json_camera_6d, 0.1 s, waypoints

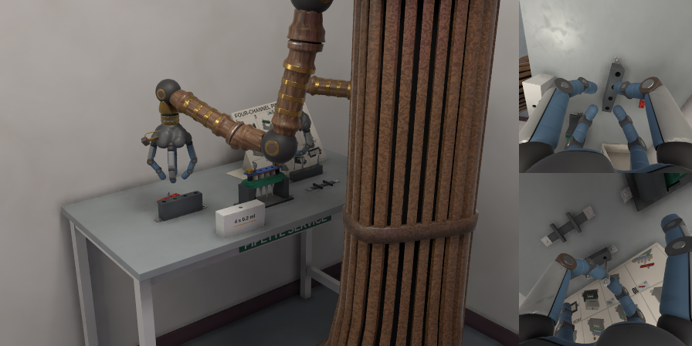R 136 -72 2459, 0 93 36, -80 -21 56, 10, tips 0 -14 162, 125 0 172, 0 16 162, -129 0 171. L -288 5 2107, 1 93 36, -100 4 -8, 50, tips 0 35 179, 35 0 179, 0 -35 179, -35 0 178. Base. Camera 909, -1 -94 -35
{"right": {"position": [0.136, -0.072, 2.459], "rotation": [-0.603, 0.289, -0.744, -0.798, -0.214, 0.563], "gripper": 0.010, "thumb": [0.000, -0.014, 0.162], "index": [0.125, 0.000, 0.172], "middle": [0.000, 0.016, 0.162], "ring": [-0.129, 0.000, 0.171]}, "left": {"position": [-0.288, 0.005, 2.107], "rotation": [0.084, 0.353, -0.932, -0.996, 0.038, -0.075], "gripper": 0.050, "thumb": [0.000, 0.035, 0.179], "index": [0.035, 0.000, 0.179], "middle": [0.000, -0.035, 0.179], "ring": [-0.035, 0.000, 0.178]}, "base": [0.000, 0.000, 0.000]}

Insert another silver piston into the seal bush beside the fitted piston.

{"right": {"position": [0.120, -0.124, 2.412], "rotation": [-0.596, 0.291, -0.748, -0.803, -0.202, 0.561], "gripper": 0.000, "thumb": [0.000, -0.007, 0.158], "index": [0.116, 0.000, 0.177], "middle": [0.000, 0.006, 0.155], "ring": [-0.128, 0.000, 0.171]}, "left": {"position": [-0.288, 0.005, 2.107], "rotation": [0.092, 0.349, -0.933, -0.996, 0.037, -0.085], "gripper": 0.051, "thumb": [0.000, 0.035, 0.179], "index": [0.034, 0.000, 0.178], "middle": [0.000, -0.036, 0.179], "ring": [-0.035, 0.000, 0.179]}, "base": [0.000, 0.000, 0.000]}
